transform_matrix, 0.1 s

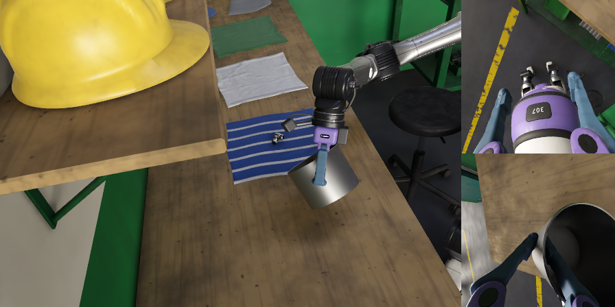R 660 -444 175, 48 11 -87, -79 -38 -48, 2. L 373 -55 303, 0 0 -100, 0 -100 0, 100. Camera 1193 -126 812, -51 -56 -65, -63 76 -16
right matrix: 0.383 -0.790 0.479 0.660 -0.919 -0.378 0.111 -0.444 0.093 -0.483 -0.871 0.175; gripper: 0.002
left matrix: 1.000 0.001 0.000 0.373 0.001 -1.000 0.001 -0.055 0.000 -0.001 -1.000 0.303; gripper: 0.100

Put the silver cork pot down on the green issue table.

right matrix: 0.448 -0.769 0.456 0.668 -0.870 -0.493 0.023 -0.412 0.207 -0.406 -0.890 0.166; gripper: 0.000
left matrix: 1.000 0.001 0.000 0.373 0.001 -1.000 0.000 -0.055 0.000 0.000 -1.000 0.303
